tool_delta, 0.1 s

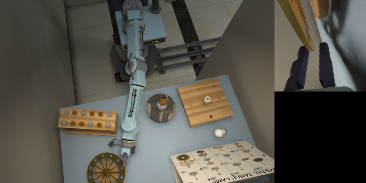R -84 1163 34, -14 23 -96, 3 97 22, 19. Base. Camera 1947, -2 94 35, 100 2 0

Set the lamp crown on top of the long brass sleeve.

R509499500500506501500 B500500500
